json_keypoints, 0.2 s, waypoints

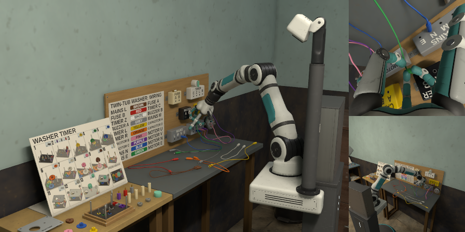R 656 -398 141, 57 -10 -81, 80 -14 58, 18, tips 0 -16 131, 113 -37 129, 11 14 133, -11 14 134, -112 -36 130. Base. Camera -268 1811 721, 42 -88 -22, -90 -43 0
{"arm": {"points": [587.5, -386.1, 238.9, 641.2, -395.3, 130.4, 671.5, -400.5, 152.3], "thumb": [0.0, -15.6, 131.4], "index": [112.8, -36.5, 129.2], "middle": [10.6, 13.6, 132.9], "ring": [-10.7, 14.2, 133.6], "little": [-111.6, -36.1, 130.5]}, "base": [0.0, 0.0, 0.000]}

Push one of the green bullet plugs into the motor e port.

{"arm": {"points": [565.3, -384.8, 220.9, 613.8, -403.4, 111.1, 645.2, -407.0, 132.1], "thumb": [0.0, -18.4, 133.4], "index": [112.4, -36.8, 128.7], "middle": [-14.4, 11.7, 117.7], "ring": [14.4, 11.0, 118.6], "little": [-112.3, -36.4, 128.9]}, "base": [0.0, 0.7, 0.000]}
